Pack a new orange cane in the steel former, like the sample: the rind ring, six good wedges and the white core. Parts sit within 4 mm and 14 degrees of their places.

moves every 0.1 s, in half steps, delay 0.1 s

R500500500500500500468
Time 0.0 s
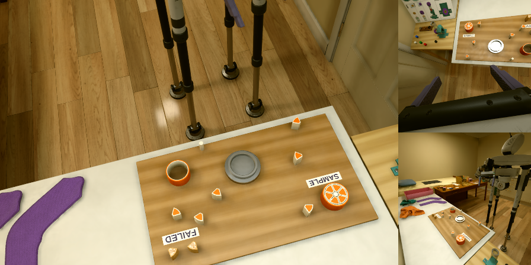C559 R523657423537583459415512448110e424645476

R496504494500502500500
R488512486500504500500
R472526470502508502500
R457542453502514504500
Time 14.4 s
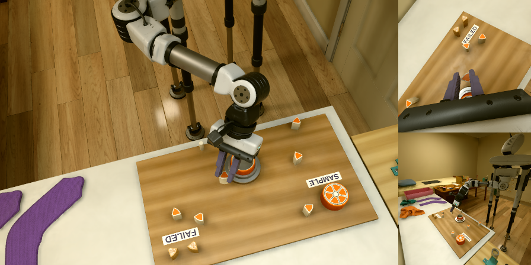C559 R499714349476586455412500547021e445667435

R528500522500460500500
R528500522500462500500
R530500522500462500500
R530500522500462500500
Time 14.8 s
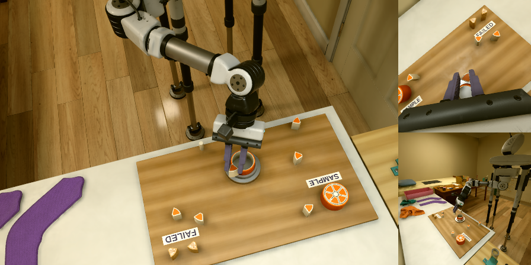C559 R504714353487586450403499524021e441668439

R530500524500460498500
R528500524502462498500
R526502522502466500500
R524504518500470500500
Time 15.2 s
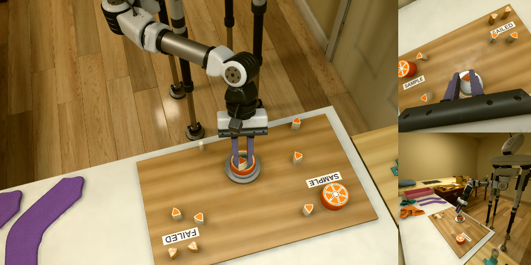C559 R510714358503586449400500494021e437669443

R516510512500478500500
R508514508500488500500
R504510504
hold
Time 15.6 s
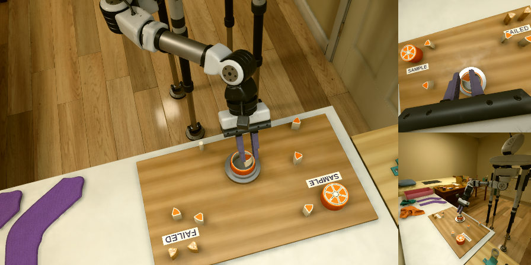C559 R514715361511586450402499478021e436670445

hold
hold
R500504498500500500496
R502508498500500500509
R502514498
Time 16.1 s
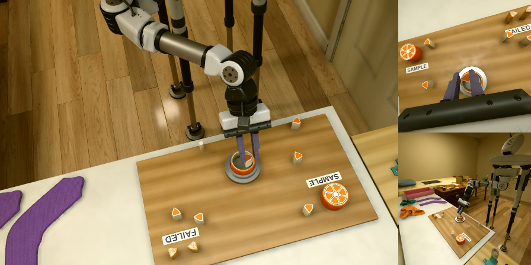C559 R514716361511586450402499478021e436671445

R500518500
R500526500
R500532500
R500530498
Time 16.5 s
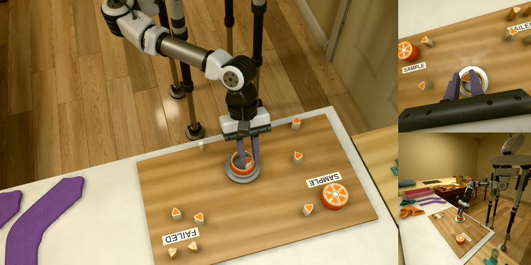C559 R514720361511586450402499478022e436672445

R500524500
R500514500
hold
hold
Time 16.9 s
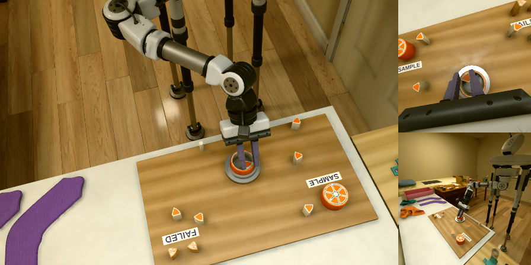C559 R514725361511586450402499478022e436675445

hold
R500500500500500500510
hold
hold
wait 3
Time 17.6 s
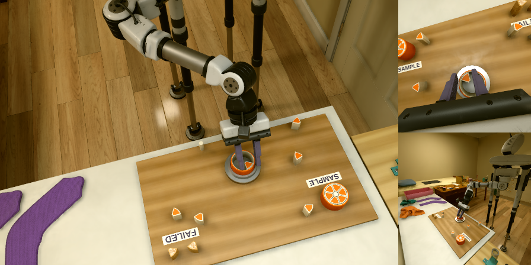C559 R514725361511586450402499478032e436675445

R498494498
R496484494
R482482482500502500500
R461488461498506500500
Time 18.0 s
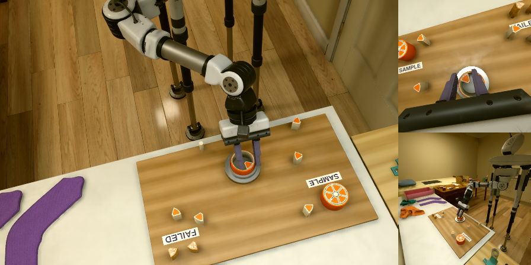C559 R514723360511586450402500478032e436675445

R439496441498510500500
R425500427498512500500
R419500421498512500500
R415500417496512500500
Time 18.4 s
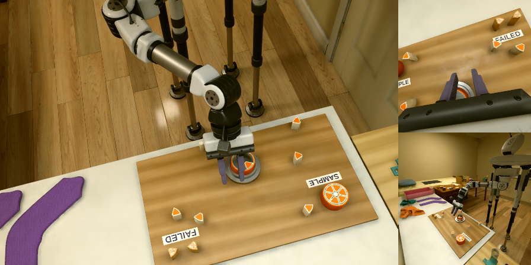C559 R501722348507585449401499485032e436674445

R417502421496512500500
R423504425496512500500
R439508439498510500500
R461514461498506500500
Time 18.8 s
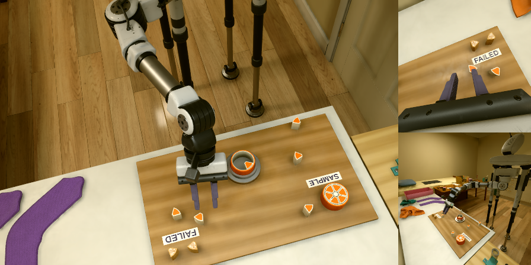C559 R485723332504584447400500493032e439674442

R482514482
R494508494
hold
hold
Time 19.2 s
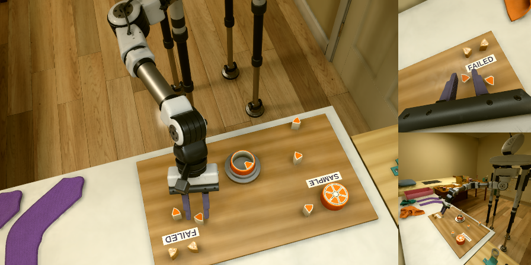C559 R482725328503584446400500494032e440676441

R500508500
R500516500
R500520500
R500518500
R500512500
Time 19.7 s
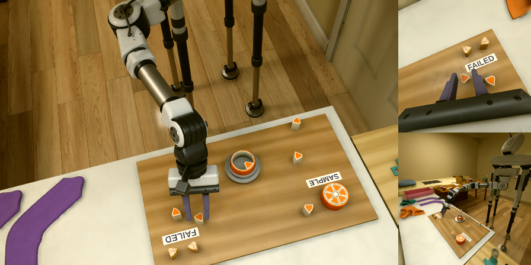C559 R482727328503584446400500495032e440677441

hold
hold
R500500500500500500488
hold
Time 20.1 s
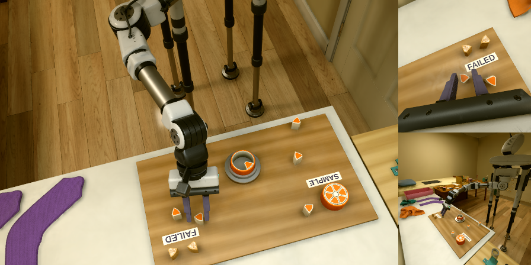C559 R482729328503584446400500495032e440678441

hold
hold
R500498500
R500488500
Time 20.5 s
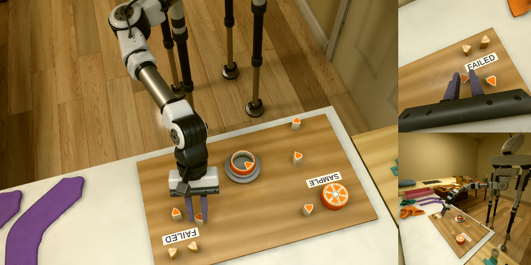C559 R482729328503584446400500495022e440678441

R500472500
R502448502
R506432506
R520438522500496500500
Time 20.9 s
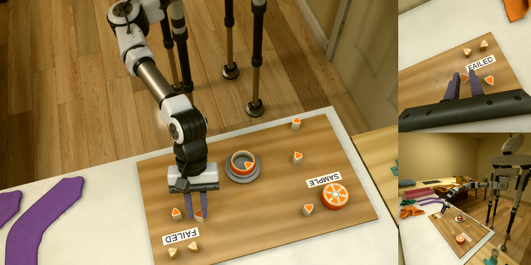C559 R482721328503584446400500495022e440675441

R535456540500494500500
R553478561500490500500
R567492575500488498500
R573502585502486500500
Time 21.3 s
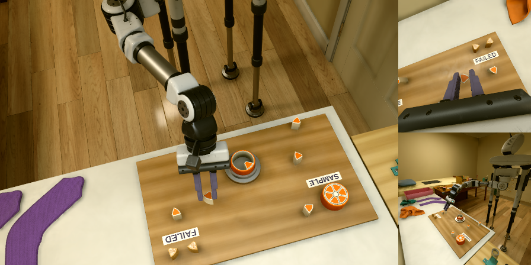C559 R490714338505584446401499489022e437670444

R573502585502486500500
R569502579500486500500
R561504571500488498500
R543510551502492498500
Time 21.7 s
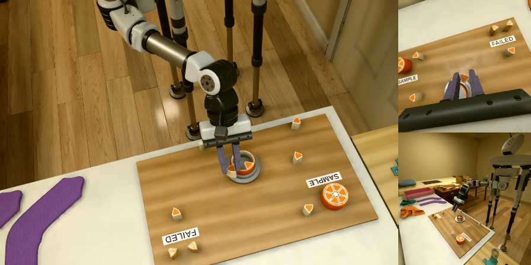C559 R504714354510584446402499480022e434670449

R528514528502496500500
R512512512
R506504504500498500500
R500500500
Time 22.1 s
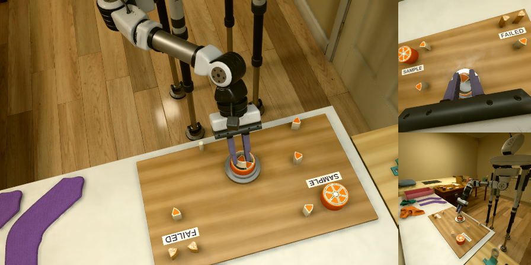C559 R509716360512584447403500478022e433671449

hold
hold
R500504500500500500496
R498510500500500500509
R498514498
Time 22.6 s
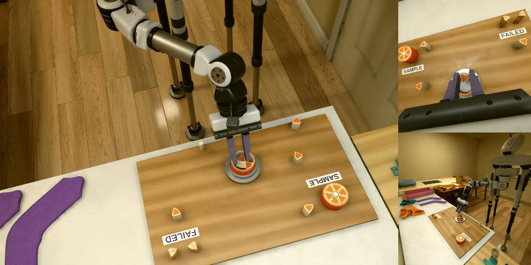C559 R509716360512584447403500477022e433672450

R500518498
R500524500
R500530500500498500500
R500530500
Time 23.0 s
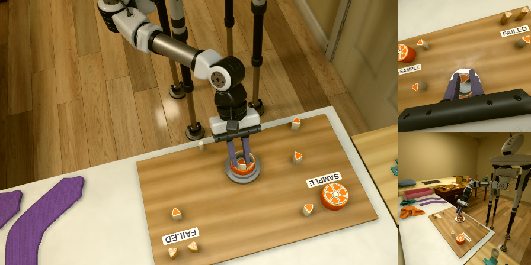C559 R509720360512584447403500477022e433674450

R500526498500498500500
R500514500500498500500
R500504500
hold
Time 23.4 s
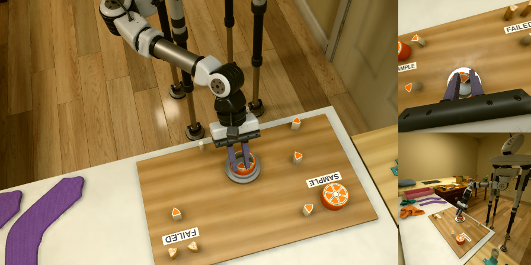C559 R509725359513584447403500476022e433676450

hold
hold
R500500500500500500510
hold
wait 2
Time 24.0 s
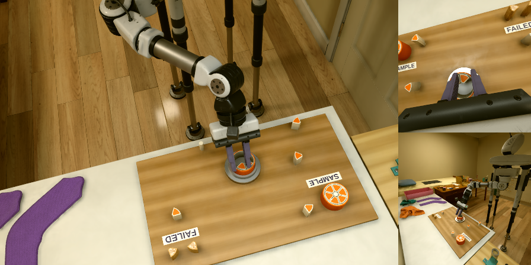C559 R509725360513584448403500475032e433676450

R500498500
R504490500
R510482502500502500500
R532484506502504500500
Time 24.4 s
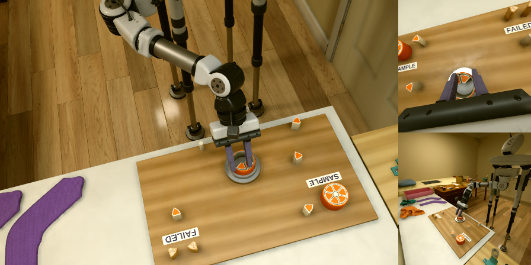C559 R509723360513584448403500475032e433676450

R556492511504508500500
R580500515504512500500
R594502517506514500500
R602504519506516500500
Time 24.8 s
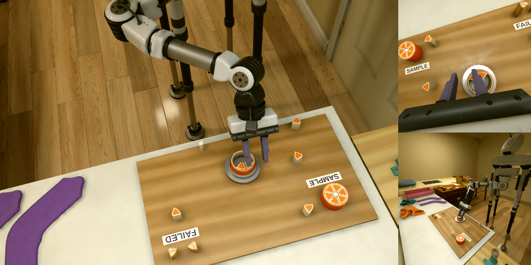C559 R521722362510585449402500482032e438675443

R602504519506516502500
R594506519504514502500
R580506515504512502500
R554512511504510500500
